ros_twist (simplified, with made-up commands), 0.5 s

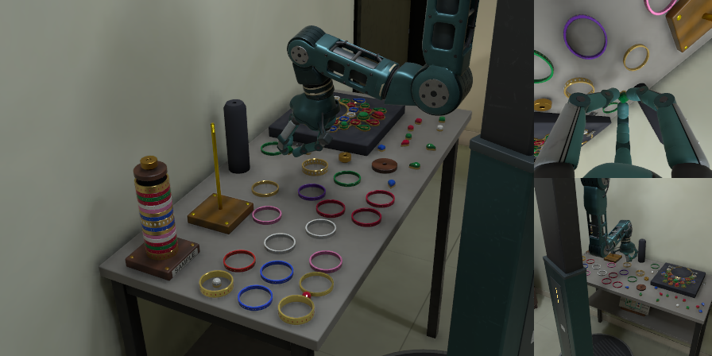R 382 101 90, 46 18 -87, 70 53 48, 14, tips 0 -15 152, 13 7 152, -14 8 152. Base. Camera -603 914 739, 69 -53 -49, -62 -78 -5

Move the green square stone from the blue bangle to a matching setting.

twist: {linear: {x: 0.131, y: -0.191, z: -0.009}, angular: {x: -0.82, y: 0.46, z: 1.56}}
gripper: {position: 0.000}
thumb: {thumb_x: 0.000, thumb_y: 0.000, thumb_z: 0.000}
index: {index_x: 0.000, index_y: 0.000, index_z: 0.000}
middle: {middle_x: 0.000, middle_y: 0.000, middle_z: 0.000}
cmd_vel: {linear: {x: 0.000, y: 0.000}, angular: {z: 0.000}}
